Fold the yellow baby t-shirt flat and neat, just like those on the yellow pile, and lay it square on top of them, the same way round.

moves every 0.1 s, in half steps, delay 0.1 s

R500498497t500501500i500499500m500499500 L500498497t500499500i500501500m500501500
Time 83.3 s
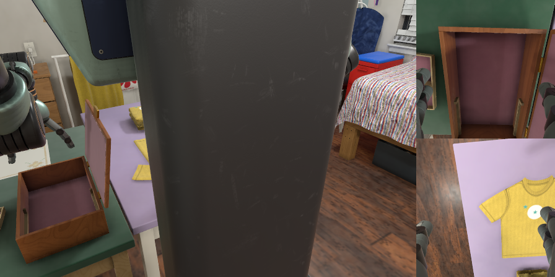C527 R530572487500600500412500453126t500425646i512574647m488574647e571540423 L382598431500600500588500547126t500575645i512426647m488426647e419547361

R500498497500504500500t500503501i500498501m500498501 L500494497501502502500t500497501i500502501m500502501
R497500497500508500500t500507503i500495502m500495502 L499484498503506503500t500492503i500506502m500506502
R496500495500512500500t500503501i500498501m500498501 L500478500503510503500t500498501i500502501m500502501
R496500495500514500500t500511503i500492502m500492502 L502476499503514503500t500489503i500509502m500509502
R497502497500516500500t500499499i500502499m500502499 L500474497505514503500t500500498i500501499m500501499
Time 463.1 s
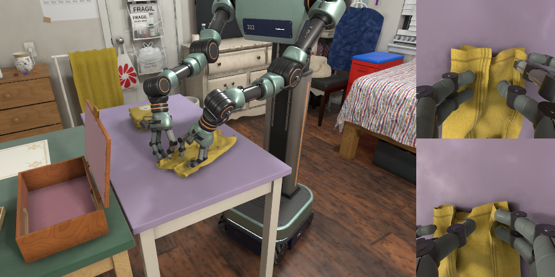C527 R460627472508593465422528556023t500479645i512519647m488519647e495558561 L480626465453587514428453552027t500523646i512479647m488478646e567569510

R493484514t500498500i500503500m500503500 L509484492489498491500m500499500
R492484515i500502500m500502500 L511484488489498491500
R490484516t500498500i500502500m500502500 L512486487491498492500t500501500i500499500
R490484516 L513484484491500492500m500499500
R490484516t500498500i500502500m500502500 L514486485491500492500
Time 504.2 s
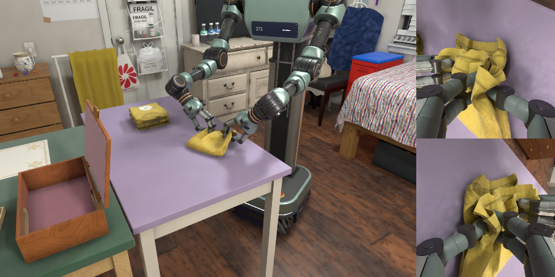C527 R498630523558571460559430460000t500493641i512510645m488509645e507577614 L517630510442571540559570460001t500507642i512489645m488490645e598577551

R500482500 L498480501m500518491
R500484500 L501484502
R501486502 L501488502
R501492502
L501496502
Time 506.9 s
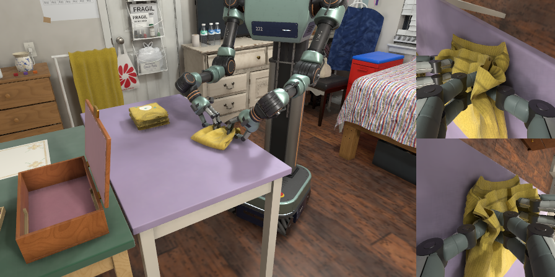C527 R505633538553571454553430453000t500493642i512510645m488509645e518591631 L522633523447571546554570453001t500507642i512489645m488490645e601584559

R519500534500508500500 L513498528500510500500
R519498534500508500500 L515500527500510500500
R520498533500508500500 L515500527500508500500
R522500531500508500500t500518490 L516498528500508500500
R522498531500508500500 L515498527501510502500
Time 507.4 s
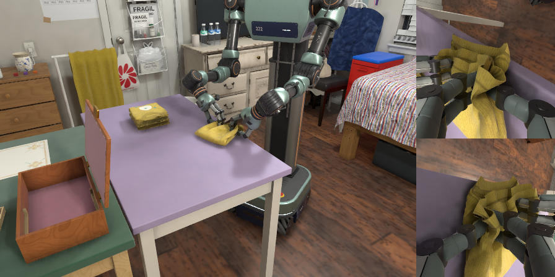C527 R510633547549571449550430449000t500494642i512510645m488509645e526596642 L526633530451571550550570449001t500507642i512489645m488490645e603587564

R520498530500510500500 L514498525501510502500
R522498529500508500500 L515498524500508500500
R522498526500508500500 L517498523500508500500
R521500524500508500500 L515498521500508500500
R520500523499506498500 L513498518500508500500
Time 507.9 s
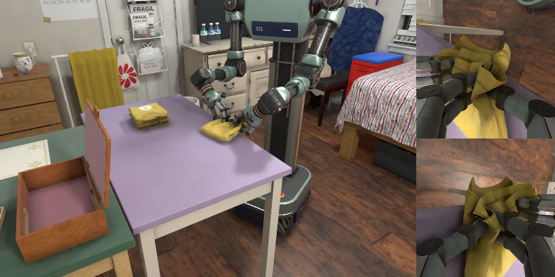C527 R515633554544571446545430445000t500494642i512510645m488509645e535598651 L530633536455571554545571445000t500507642i512490645m488490645e604589568

R517498520499506498500 L514500517502506499500
R517498517500506500500 L513500515500506500500
R517498517500504500500 L513498512500506500500
R516498515500504500500 L512498511500506500500
R512498511500504500500 L511498509
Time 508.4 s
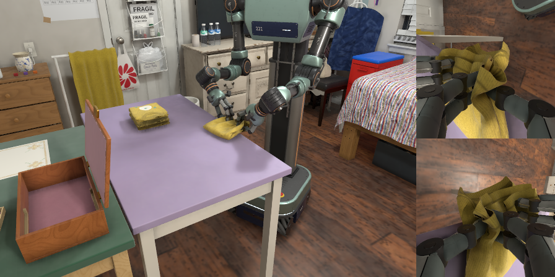C527 R520633558542571443542429443000t500494642i512510645m488509645e541598656 L533633540458571557542571443000t500507642i512490645m488490645e606590570

R511500506500504500500 L508498506500502500500
R507498505 L504498505500502500500
hold
hold
R501500502
hold
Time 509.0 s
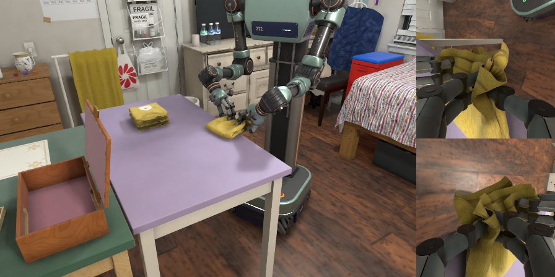C527 R521633559541571443541429443000t500494642i512510645m488509645e544598657 L534633540459571557541571442000t500507642i512490645m488490645e606591571

hold
hold
L502500499
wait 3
R503498500t500515492i500484493m500485493
R502496499499500498500t500514493i500485493m500486493
R502494499t500509496i500490495m500490496
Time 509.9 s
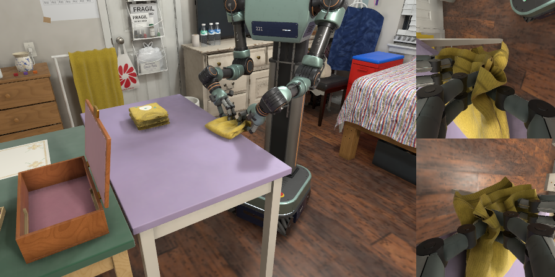C527 R521633559541570442541429443000t500493642i512510646m488509645e544598657 L534634540459571557541571442000t500507642i512490645m488490645e606591570

R502494499496500498500t500497501i500500499m500500499
Rt500490503i500506501m500507501
R501496502t500488504i500507501m500508501
R501494502499500498500t500485503i500511501m500511501
R501494502497500497500t500493502i500506501m500506501
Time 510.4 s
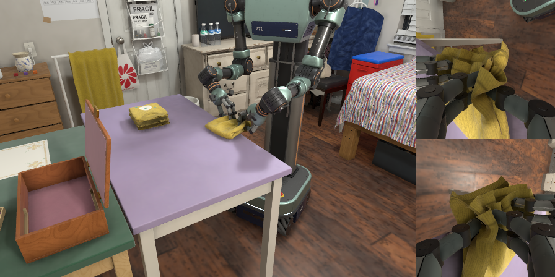C527 R521632559542569441540427444017t500482645i512516646m488516646e543598657 L534634540459571557541571442000t500507642i512490645m488490645e606591570

R501494502496500498500t500494500i500507500m500506500
R503494503496500498500t500497500m500504500
R501494504495500497500t500496500i500505500m500505500
R497494505492500494500t500497500
R495492510491500492500t500496500i500504500m500505500
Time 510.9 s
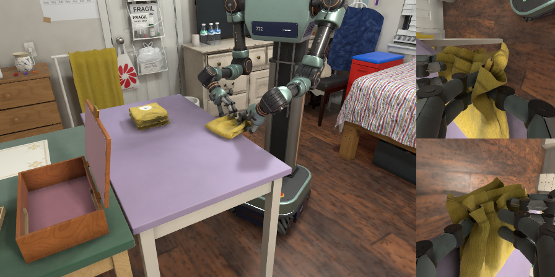C527 R521631559545564438537423448032t500475646i512524647m488524646e541598660 L534634540459571557541571442000t500507642i512490645m488490645e606591570

R495490512492500494500t500496500i500504500
R492490515490500495500t500495500i500505500m500505500
R493492516490500495500
R492494518491500492500t500496500i500504500m500504500
R492496518491500492500t500497500i500504500m500504500
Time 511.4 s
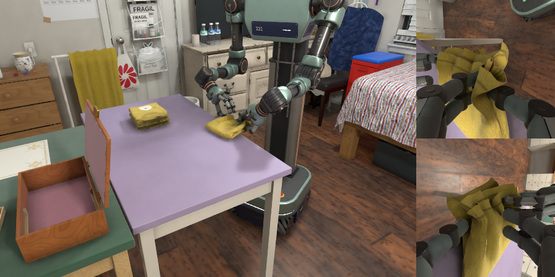C527 R519629563548556433533417455043t500469646i512529647m488529646e536598668 L534634540459571557541571442000t500507642i512490645m488490645e606591570

R492498518490500495500t500497500
R492500518492500497500t500497500i500503500m500503500
R490502519492500494500
R489502520492500494500t500497500i500503500m500503500
R488504523493500495500i500502500m500502500
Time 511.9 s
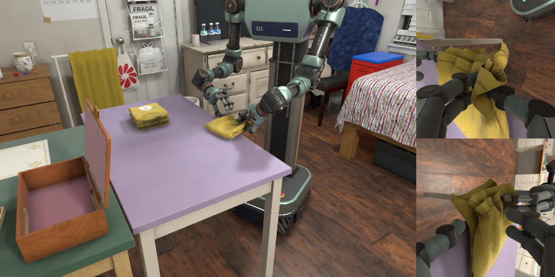C527 R516629567551548429528412461051t500466646i512533647m488533646e530597676 L534634540459571557541571442000t500507642i512490645m488490645e606591570

R488506526492500494500t500498500i500503500m500502500
R488506526492500494500i500502500m500502500
R487506525492500497500t500499500
R492506515 L501498502
R498500504499500498500
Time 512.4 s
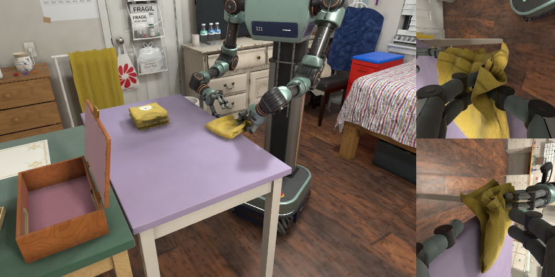C527 R513631573553541426524409467055t500464646i512536647m488536646e525595683 L534633540459571557541571442000t500507642i512490645m488490645e606591570

R501498502
hold
Rt500498500i500502500m500501500
R503500500497502500500t500497500
R504502499494504500500t500495499i500503500m500503500
R507506499494506500500
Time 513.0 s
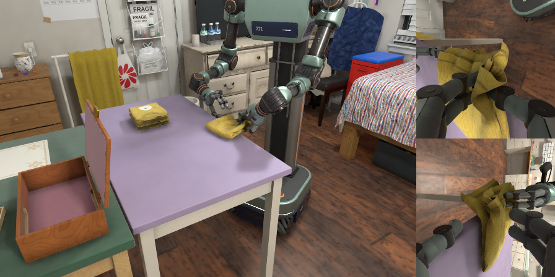C527 R513631573552540425523408468058t500462646i512537647m488536646e525595683 L534634540459571557541571442000t500507642i512490645m488490645e606591570

R507506499493508498500t500496500i500504500m500505500
R507506496493508498500
R508506493492508499500t500497500i500505500m500505500
R511506491490510498500t500497500i500505500m500504500
R512506490489510496500t500497500m500504500
